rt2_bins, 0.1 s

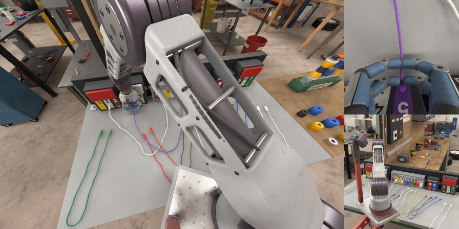R 596 553 35, 2 0 -100, -44 90 -1, 0, tips 19 -6 129, 18 6 129, -18 11 129, -18 -10 129. Base. Head 16 55. Camera 242 210 594, 55 16 -82, 28 -96 0

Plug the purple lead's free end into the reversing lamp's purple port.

0 128 128 128 128 128 128 255 128 128 128 128 128 128 128 128 128 128 128 128 128 128 128 128 128
